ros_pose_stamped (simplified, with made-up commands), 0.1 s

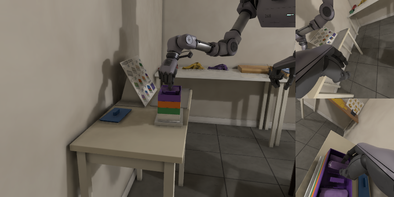R 642 -131 177, -6 -9 -99, 80 59 -10, 5, tips 15 33 124, 22 62 125, 5 45 64, -12 42 58, -28 39 52. L 292 209 221, 0 -4 -100, -8 100 -4, 21, tips 15 -29 124, 22 -65 125, 5 -65 125, -11 -40 66, -27 -37 60. Base. Camera 1247 827 455, -43 -86 -29, -89 45 0
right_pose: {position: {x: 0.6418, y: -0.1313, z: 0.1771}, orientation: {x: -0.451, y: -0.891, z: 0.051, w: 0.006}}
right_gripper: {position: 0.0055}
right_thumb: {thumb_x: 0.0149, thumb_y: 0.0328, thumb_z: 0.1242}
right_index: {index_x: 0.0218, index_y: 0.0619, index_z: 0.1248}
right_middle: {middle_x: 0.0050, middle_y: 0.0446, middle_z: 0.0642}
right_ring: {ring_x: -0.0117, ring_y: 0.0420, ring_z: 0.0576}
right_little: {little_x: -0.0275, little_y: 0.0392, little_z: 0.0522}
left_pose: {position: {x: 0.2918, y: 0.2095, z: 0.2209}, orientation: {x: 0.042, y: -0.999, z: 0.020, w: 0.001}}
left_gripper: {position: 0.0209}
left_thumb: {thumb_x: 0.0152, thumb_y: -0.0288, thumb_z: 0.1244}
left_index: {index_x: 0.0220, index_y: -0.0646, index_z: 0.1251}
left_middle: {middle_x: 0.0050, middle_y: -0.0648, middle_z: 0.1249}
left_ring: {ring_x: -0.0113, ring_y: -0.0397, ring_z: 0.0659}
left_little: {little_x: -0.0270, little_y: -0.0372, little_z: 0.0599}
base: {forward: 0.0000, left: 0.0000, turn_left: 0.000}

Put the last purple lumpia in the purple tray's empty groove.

right_pose: {position: {x: 0.6412, y: -0.1327, z: 0.1642}, orientation: {x: -0.445, y: -0.894, z: 0.051, w: 0.005}}
right_gripper: {position: 0.0000}
right_thumb: {thumb_x: 0.0161, thumb_y: 0.0392, thumb_z: 0.1222}
right_index: {index_x: 0.0219, index_y: 0.0559, index_z: 0.1231}
right_middle: {middle_x: 0.0050, middle_y: 0.0446, middle_z: 0.0641}
right_ring: {ring_x: -0.0115, ring_y: 0.0413, ring_z: 0.0583}
right_little: {little_x: -0.0271, little_y: 0.0385, little_z: 0.0527}
left_pose: {position: {x: 0.2919, y: 0.2095, z: 0.2209}, orientation: {x: 0.042, y: -0.999, z: 0.020, w: 0.001}}
left_gripper: {position: 0.0210}
left_thumb: {thumb_x: 0.0150, thumb_y: -0.0285, thumb_z: 0.1238}
left_index: {index_x: 0.0217, index_y: -0.0654, index_z: 0.1252}
left_middle: {middle_x: 0.0050, middle_y: -0.0649, middle_z: 0.1250}
left_ring: {ring_x: -0.0115, ring_y: -0.0397, ring_z: 0.0660}
left_little: {little_x: -0.0272, little_y: -0.0372, little_z: 0.0600}
